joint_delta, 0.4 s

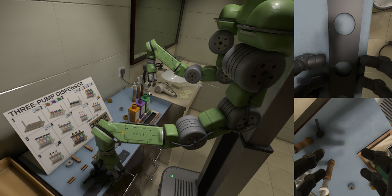R joints 15 -26 88 55 111 159 -30, 448 -295 184, 0 0 -100, -58 81 0, 60, tips 18 -38 146, 18 38 146, -18 38 146, -18 -38 147. L joints 15 -11 56 51 39 -117 7, 486 308 11, 0 0 -100, -96 28 0, 48, tips 18 32 132, 18 -32 132, -18 -32 131, -18 33 131. Torso joints 765. Base. Camera 287 656 650, 15 -84 -52, -97 -22 8

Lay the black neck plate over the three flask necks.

R500500501500499500500501t500500500i500500500m500500500r500499500 L500499498500500501499485t500492499i500508500m500508499r500492499 B500500500
